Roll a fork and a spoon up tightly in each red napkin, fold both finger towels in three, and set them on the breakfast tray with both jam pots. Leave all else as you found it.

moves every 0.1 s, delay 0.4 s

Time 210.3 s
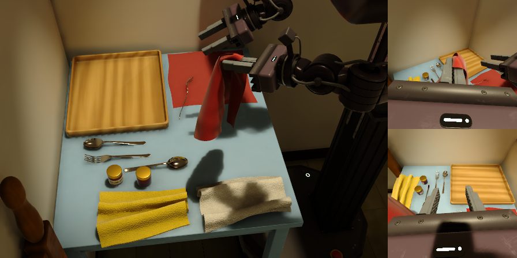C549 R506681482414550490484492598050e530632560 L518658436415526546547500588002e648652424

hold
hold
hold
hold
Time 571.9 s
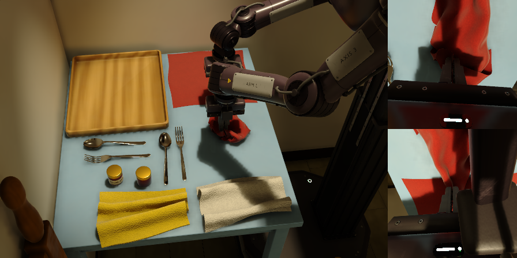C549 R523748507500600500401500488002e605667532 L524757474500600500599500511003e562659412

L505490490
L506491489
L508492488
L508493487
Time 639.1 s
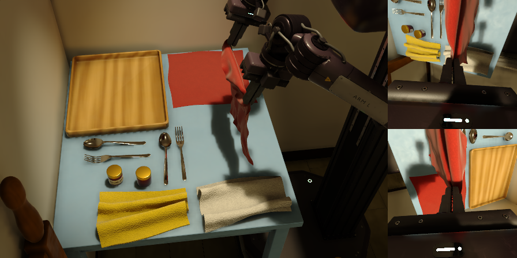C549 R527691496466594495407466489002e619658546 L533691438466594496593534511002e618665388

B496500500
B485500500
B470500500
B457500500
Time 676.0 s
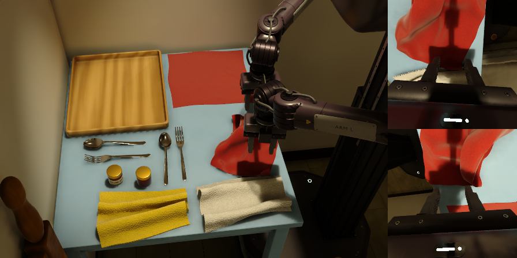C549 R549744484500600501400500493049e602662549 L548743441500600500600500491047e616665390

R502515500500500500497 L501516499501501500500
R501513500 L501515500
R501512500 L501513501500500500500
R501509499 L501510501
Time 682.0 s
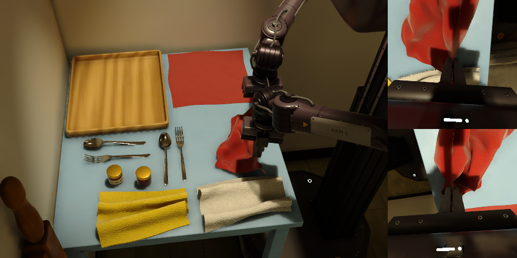C549 R548745483495600499400495493002e597661554 L545744440495600500599505490002e612665385

R474463504500499506500 L481463501500494506500
R474464503500499506500 L480463500500496506500
R473464502500499506500 L479463499500498506500
R473464502500500506500 L479464499499499506500
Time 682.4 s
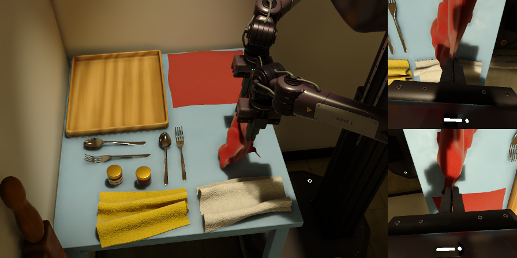C549 R539730485489599498401488490002e603661552 L539730441488599499599512503002e615665388

R473463502500500506500 L478465498499499506500
R472464501500500506500 L477465498499500505500
R473466501500501505500 L477466498499500505500
R474467501500501505500 L478468498499500506500
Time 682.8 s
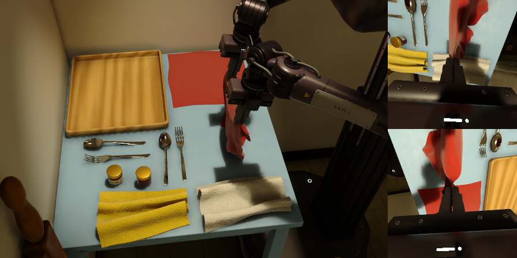C549 R526712487479598497403479488002e607664541 L529711442479598498597521511002e613667392

R479473500500500505500 L482474497499500505500
R485480499500500504500 L487481498499500503500
R493489500 L494490499
L499497500500500501500
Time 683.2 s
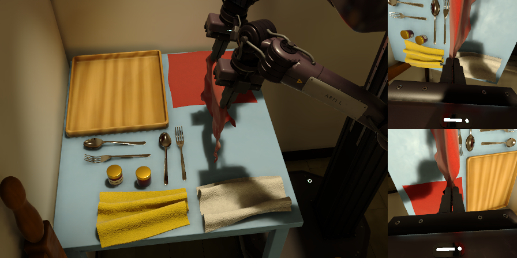C549 R514697487471596496405471489002e604667527 L518696441471596497595529511002e607668398

hold
hold
hold
hold
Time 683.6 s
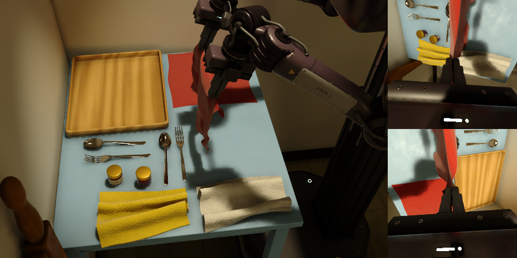C549 R506688487466594496407466489002e599668521 L512688440467594496594534511002e602669401

L501499499
hold
hold
hold
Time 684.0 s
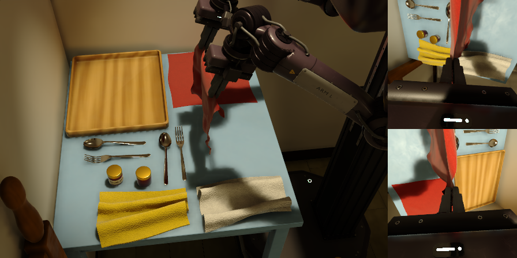C549 R506688487466594496407466489002e599668521 L512688440466594496593534511002e602669401

hold
hold
hold
hold
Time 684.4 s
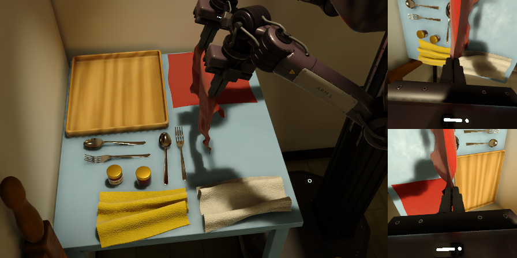C549 R506688487466594496407466489002e599668521 L512688440466594496593534511002e602669401

hold
hold
hold
hold
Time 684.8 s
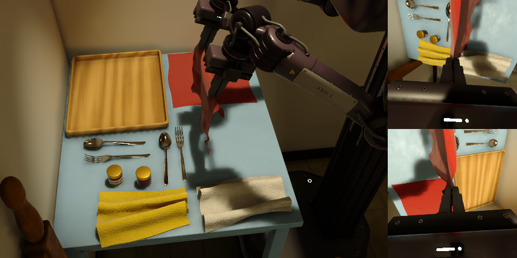C549 R506688487466594496407466489002e599668521 L512688440466594496593534511002e602669401

hold
hold
R493505502 L494506500
R486512503 L486513500
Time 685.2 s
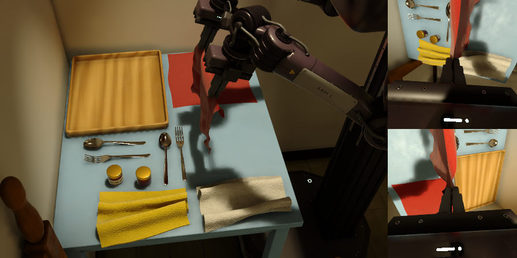C549 R506688487466594496407466489002e599668521 L512688440466594496593534511002e602669401

R482519504500500499500 L482519500500500499500
R482524505 L483523500
R488526505501500499500 L489526499500500498500
R496525504501500498500 L496526499500500498500
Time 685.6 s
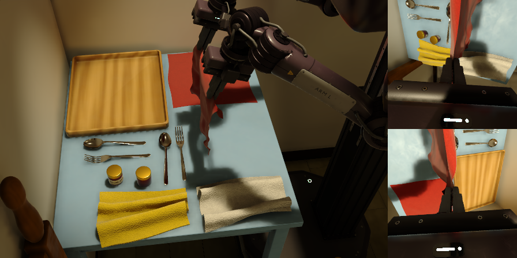C549 R504689487466594496407466489002e598669521 L510690440466594496593534511002e601669401

R506525504501500497500 L506525500500499497500
R515525504501500497500 L516525500500499496500
R522524504501500496500 L523524500500500496500
R527522505501500495500 L528522501500500495500
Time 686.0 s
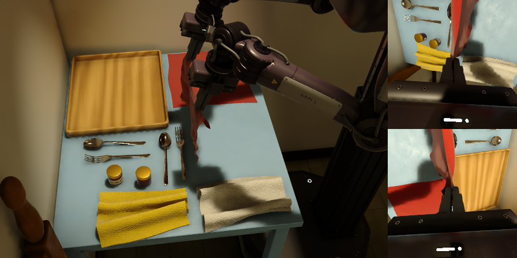C549 R498700489468595496406468489002e593669525 L503700441469595497594531511002e596669400

R530518505501501494500 L530518501500500495500
R531516505501501494500 L531516501500500494500
R531516505502500494500 L531516501500500493500
R530517505502500493500 L531517502500500492500
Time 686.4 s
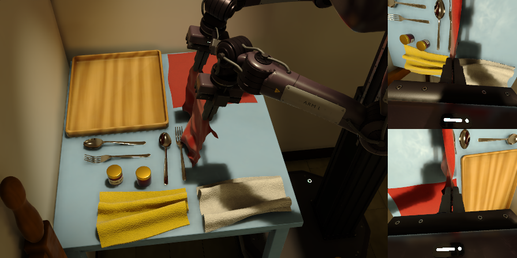C549 R504711490474596496404474488002e595668531 L510711442474597497596526511002e599668397

R530519506502500491500 L530518502500499492500
R529520505502500491500 L529520501500499491500
R528521505502500491500 L529521501501500491500
R528522505502500491500 L528522501501500491500
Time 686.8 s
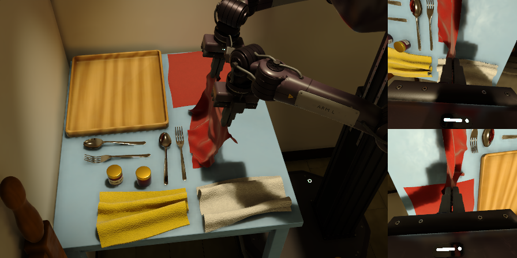C549 R517718491482598498402482488002e603667534 L523718443483599499598517511002e607668397

R527522505501500491500 L527523501500500491500
R526523505501500491500 L525523501500500491500
R524524505502500492500 L525524501500500492500
R524524504502500492500 L524525501500500492500
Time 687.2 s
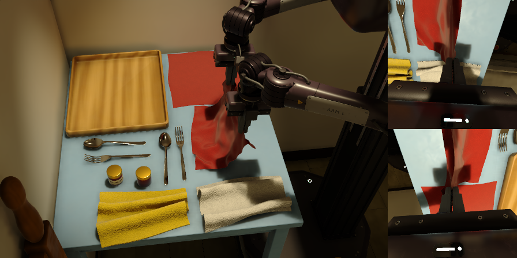C549 R529727493496600499401496488002e609665532 L535727445496600500599504512002e614668400

R524525504502500492500 L524525501500500492500
R523526504502500492500 L524525501501500492500
R522525504502500492500 L523525501501500491500
R520523504501500492500 L520524500500500491500
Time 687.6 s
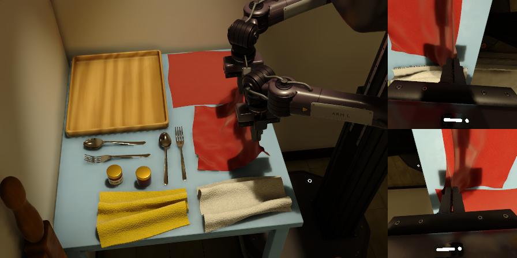C549 R538736494507600500401507488002e612665530 L544736446507600501599493512002e618667403

R516519504501500493500 L516519500500500493500
R512514503501500494500 L512514499500500495500
R507508502 L507508499500500497500
hold
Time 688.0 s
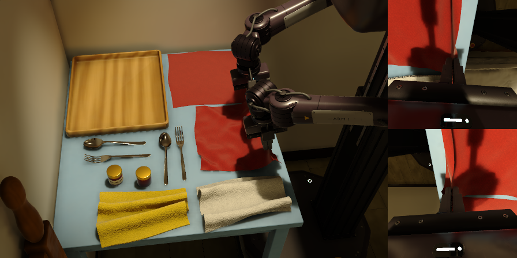C549 R549748495520598502403520489002e611665530 L555748447521598503597479511002e619667406

L502500498
hold
R501501502 L501501498
R499505501 L499506498
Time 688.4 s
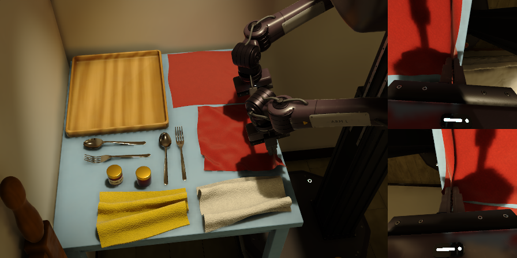C549 R553753495527596502404527489002e610666528 L559753447527596504596473511002e618667409

R497510500 L498510499
R497512500 L498512499
R498511500501500503500 L497511499499500503500
R499509500500500509500 L498509499499500509500
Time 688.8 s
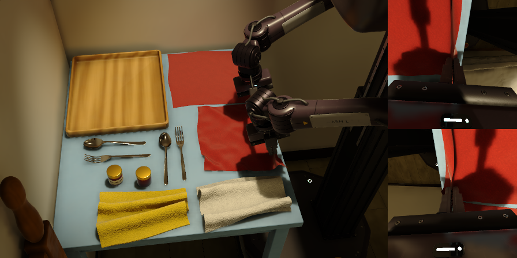C549 R553754495527596502404527489002e610666529 L559754447527596504596473511002e618667409

R499506501499500514500 L499506499498500514500
R501503501498499515500 L500503499498500515500e503496466
R502502501498499513500 L501502499499500513500
R501501501499500508500 L501501499499500508500
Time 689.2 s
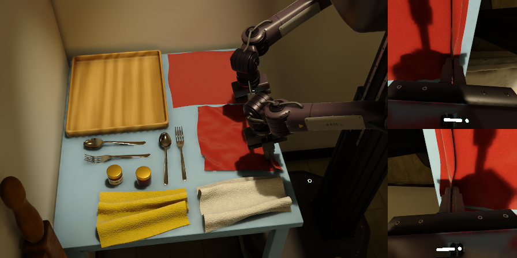C549 R551759495524597503404524489002e606666531 L557758448524597503596476511002e615668407

hold
hold
hold
R502501500500500500510 L502500499500500500510
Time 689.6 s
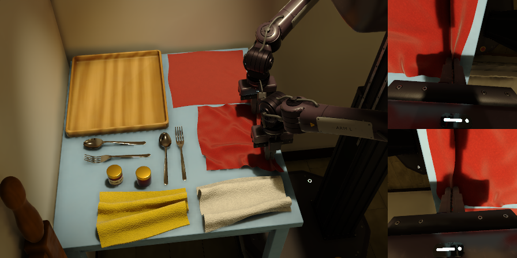C549 R551760495506600501401506488002e605662548 L557760448506600501599494511002e615667394

R503501501500500502507 L504500499500500502507
R506501501500500503516 L506501499499500504516
R507501501500500503500 L506501499
R507501501500500501525 L506501500500500501520
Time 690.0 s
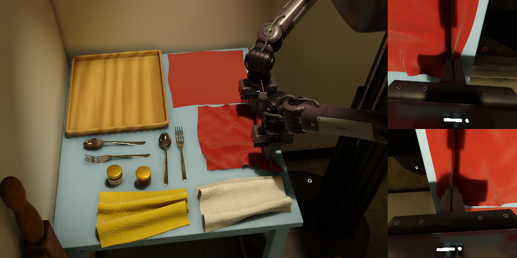C549 R551760495503600500401503489002e605661549 L557760448503600501599497511002e615666392

R506501501 L507501500500500500500
R507501501500499500528 L507501500500500500528
R508501501 L507501500
R507501501500500500508 L507501501500500500508
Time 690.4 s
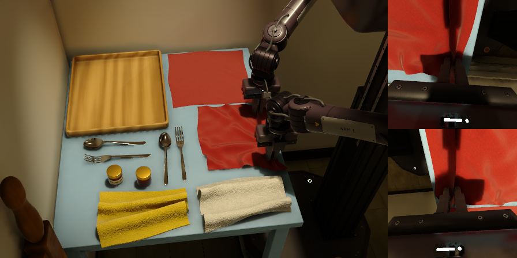C549 R553760495500600500401500489008e605660553 L558760448500600500599500512008e615666389

R507501501 L507501501
R507501500 L506501501
L505501500
L503501500
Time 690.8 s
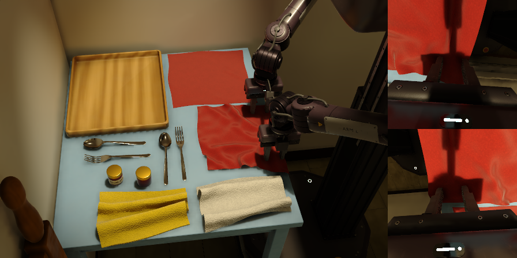C549 R555760496500600500401500488043e605659554 L561760448500600500599500512043e616665388

hold
hold
R503492500 L503493500
R503483500 L503484500
